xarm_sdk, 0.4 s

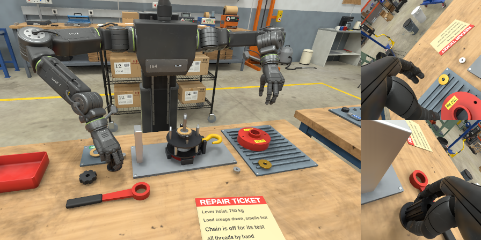R 519 -247 57, 0 0 -100, 86 51 0, 27, tips 13 19 104, 20 59 105, 6 59 105, -8 36 47, -19 35 43. L 463 297 224, 0 0 -100, -99 17 0, 60, tips 12 -3 105, 20 -76 105, 5 -76 106, -8 -34 55, -18 -33 50. Base. Camera 1068 -187 508, -84 24 -49, 25 97 4
right.set_servo_cartesian([518.5, -246.6, 57.0, -179.8, -0.2, 120.5])
right.set_gripper_position(287)
right.move_thumb(13.3, 19.1, 104.5)
right.move_index(20.5, 58.5, 105.3)
right.move_middle(5.5, 59.2, 105.1)
right.move_ring(-8.2, 36.0, 47.0)
right.move_little(-18.6, 35.0, 42.6)
left.set_servo_cartesian([463.2, 297.3, 223.8, -179.8, 0.2, -99.9])
left.set_gripper_position(637)
left.move_thumb(12.4, -2.7, 104.7)
left.move_index(20.3, -75.7, 105.4)
left.move_middle(5.1, -75.5, 105.5)
left.move_ring(-8.0, -33.8, 55.5)
left.move_little(-18.0, -32.8, 49.6)
base.move(0.0, 0.0, 0.0)

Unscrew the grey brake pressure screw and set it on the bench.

right.set_servo_cartesian([518.2, -247.2, 20.6, -180.1, -0.1, 120.2])
right.set_gripper_position(129)
right.move_thumb(15.1, 38.5, 99.2)
right.move_index(18.9, 48.4, 102.8)
right.move_middle(5.3, 49.9, 101.9)
right.move_ring(-8.2, 36.1, 46.9)
right.move_little(-18.3, 35.0, 43.0)
left.set_servo_cartesian([462.7, 297.5, 223.2, -179.8, 0.1, -99.9])
left.set_gripper_position(639)
left.move_thumb(12.5, -3.1, 104.7)
left.move_index(20.3, -75.9, 105.4)
left.move_middle(5.0, -75.7, 105.5)
left.move_ring(-7.9, -33.8, 55.1)
left.move_little(-17.9, -32.8, 49.7)
base.move(0.1, -0.1, 0.0)
